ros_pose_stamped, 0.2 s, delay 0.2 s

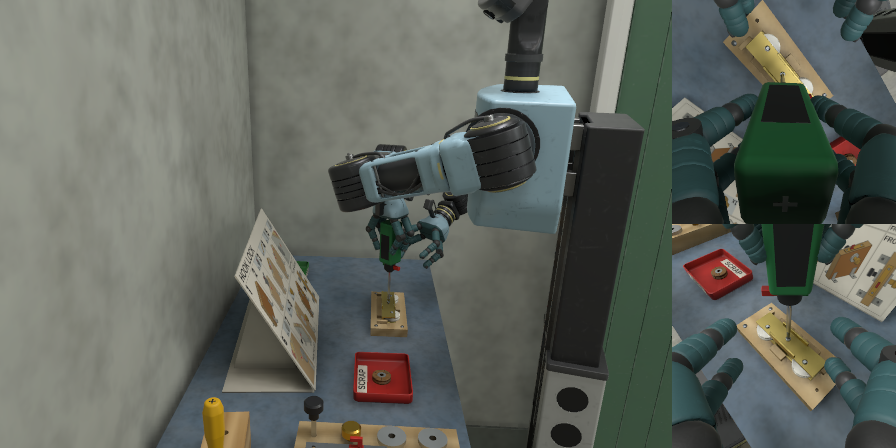R 273 -232 156, 40 77 -49, 89 -46 0, 70, tips 18 -43 131, 19 43 131, -19 43 131, -19 -43 131. L 318 -161 202, -2 -2 -100, -90 44 1, 35, tips 18 26 130, 19 -25 130, -19 -24 130, -19 23 130. Base. Camera 47 1083 706, 30 -89 -33, -95 -32 1
right_pose: {position: {x: 0.2734, y: -0.2320, z: 0.1563}, orientation: {x: -0.739, y: -0.448, z: -0.430, w: 0.261}}
right_gripper: {position: 0.0701}
right_thumb: {thumb_x: 0.0182, thumb_y: -0.0432, thumb_z: 0.1311}
right_index: {index_x: 0.0186, index_y: 0.0431, index_z: 0.1310}
right_middle: {middle_x: -0.0186, middle_y: 0.0428, middle_z: 0.1311}
right_ring: {ring_x: -0.0186, ring_y: -0.0434, ring_z: 0.1310}
left_pose: {position: {x: 0.3179, y: -0.1606, z: 0.2021}, orientation: {x: 0.530, y: -0.848, z: 0.001, w: 0.015}}
left_gripper: {position: 0.0351}
left_thumb: {thumb_x: 0.0177, thumb_y: 0.0258, thumb_z: 0.1300}
left_index: {index_x: 0.0186, index_y: -0.0255, index_z: 0.1301}
left_middle: {middle_x: -0.0186, middle_y: -0.0241, middle_z: 0.1300}
left_ring: {ring_x: -0.0186, ring_y: 0.0235, ring_z: 0.1296}
base: {forward: 0.0000, left: 0.0000, turn_left: 0.000}

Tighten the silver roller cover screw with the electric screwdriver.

right_pose: {position: {x: 0.2738, y: -0.2323, z: 0.1560}, orientation: {x: -0.739, y: -0.447, z: -0.430, w: 0.261}}
right_gripper: {position: 0.0699}
right_thumb: {thumb_x: 0.0183, thumb_y: -0.0426, thumb_z: 0.1309}
right_index: {index_x: 0.0186, index_y: 0.0429, index_z: 0.1314}
left_pose: {position: {x: 0.3180, y: -0.1607, z: 0.1974}, orientation: {x: 0.530, y: -0.848, z: 0.000, w: 0.014}}
left_gripper: {position: 0.0201}
left_thumb: {thumb_x: 0.0172, thumb_y: 0.0020, thumb_z: 0.1217}
left_index: {index_x: 0.0256, index_y: 0.0116, index_z: 0.1111}
left_middle: {middle_x: -0.0106, middle_y: 0.0099, middle_z: 0.1140}
left_ring: {ring_x: -0.0116, ring_y: -0.0115, ring_z: 0.1117}
base: {forward: 0.0001, left: -0.0002, turn_left: 0.000}
